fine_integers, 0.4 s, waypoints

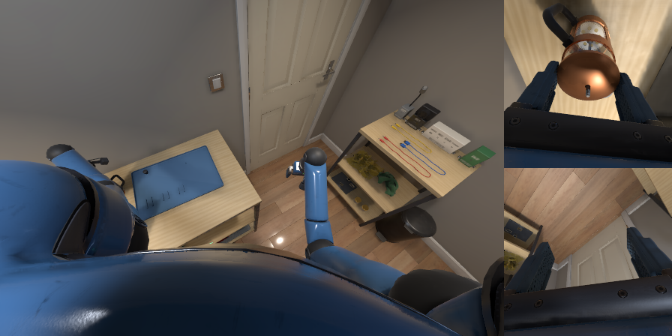R 517 -139 1034, 20 4 -98, -9 100 2, 94. L 308 800 1023, -9 14 -99, -86 -51 0, 72. Base. Camera 97 12 1749, 51 9 -86, 18 -98 0
51664,-13881,103443,-1251,29348,429,9400,30829,79965,102254,-26480,15152,2252,7190,0,0,0

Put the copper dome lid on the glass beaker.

51641,-13801,103379,-1121,29334,430,9400,30774,79909,102239,-26428,15122,2320,8590,-8,-16,-5
